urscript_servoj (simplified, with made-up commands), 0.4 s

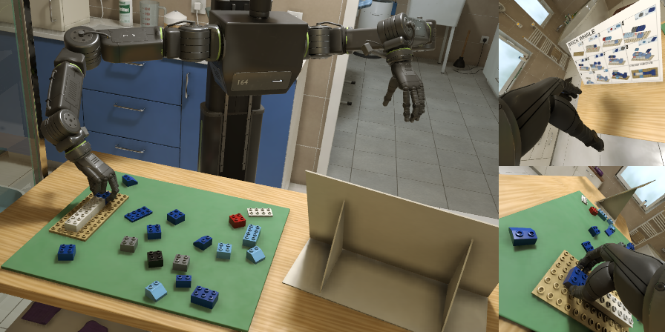R joints 98 98 -121 87 132 -56 -83, 358 -510 34, -1 2 -100, 62 79 1, 26, tips 13 19 104, 20 57 105, 5 58 104, -8 35 48, -18 35 43. L joints 110 52 -91 108 76 -80 58, 541 192 302, 0 0 -100, -100 0 0, 81, tips 13 10 103, 18 -89 104, 3 -90 105, -11 -90 102, -24 -88 86. Torso joints 704. Base. Camera 1501 -614 742, -81 35 -47, 35 93 9
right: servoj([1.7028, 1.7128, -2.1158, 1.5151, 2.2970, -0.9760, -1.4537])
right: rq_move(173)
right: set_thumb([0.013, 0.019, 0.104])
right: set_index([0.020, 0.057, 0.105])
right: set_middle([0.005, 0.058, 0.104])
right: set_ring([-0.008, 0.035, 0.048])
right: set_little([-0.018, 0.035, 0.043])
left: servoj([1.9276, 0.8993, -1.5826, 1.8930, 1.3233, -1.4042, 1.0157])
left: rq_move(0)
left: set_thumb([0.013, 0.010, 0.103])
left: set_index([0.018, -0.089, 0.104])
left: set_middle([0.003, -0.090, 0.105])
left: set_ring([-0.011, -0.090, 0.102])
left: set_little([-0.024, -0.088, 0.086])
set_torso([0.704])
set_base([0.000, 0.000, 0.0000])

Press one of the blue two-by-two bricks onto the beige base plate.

right: servoj([1.7029, 1.7211, -2.1043, 1.5247, 2.2862, -0.9833, -1.4418])
right: rq_move(168)
right: set_thumb([0.013, 0.017, 0.104])
right: set_index([0.020, 0.058, 0.105])
right: set_middle([0.006, 0.059, 0.105])
right: set_ring([-0.008, 0.034, 0.048])
right: set_little([-0.018, 0.034, 0.043])
left: servoj([1.9294, 0.9004, -1.5817, 1.8956, 1.3241, -1.4060, 1.0168])
set_base([0.000, 0.000, 0.0001])
